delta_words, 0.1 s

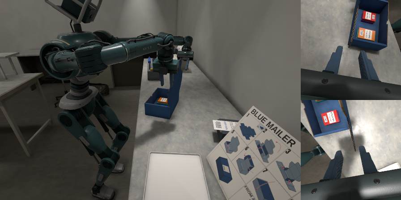R 70 304 727, 7 98 20, 93 0 -37, 34. L 213 341 1082, -24 74 -63, -93 1 36, 34. Base. Camera 551, -2 47 88, 100 4 0

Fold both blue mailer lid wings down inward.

R right 2 down 6 ccw 1 L right 1 down 4 near 2 tipaway 0 B500500500
